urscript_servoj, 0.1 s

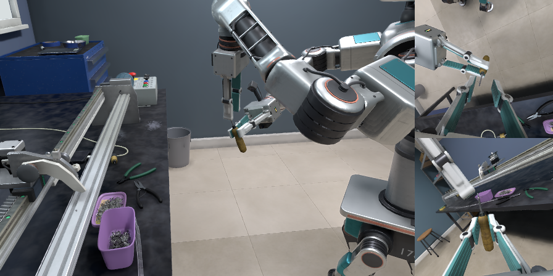R joints 98 -12 -103 76 -39 -9 -34, 523 401 108, 12 98 -14, 94 -16 -31, 20. L joints 95 72 -50 108 -128 135 170, 529 429 184, 9 -21 -97, -3 98 -21, 36. Torso joints 159. Camera 149 1218 468, 46 -80 -39, -87 -50 -2
servoj([1.7079, -0.2095, -1.7973, 1.3192, -0.6818, -0.1593, -0.5872]) # right
rq_move(219) # right
servoj([1.6523, 1.2653, -0.8673, 1.8804, -2.2388, 2.3628, 2.9595]) # left
rq_move(191) # left
set_torso([0.159])

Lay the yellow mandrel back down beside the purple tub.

servoj([1.6511, -0.1965, -1.7659, 1.3477, -0.5892, -0.2255, -0.5219]) # right
rq_move(255) # right
servoj([1.5110, 1.3806, -0.7422, 2.0624, -2.1445, 2.1736, 3.0156]) # left
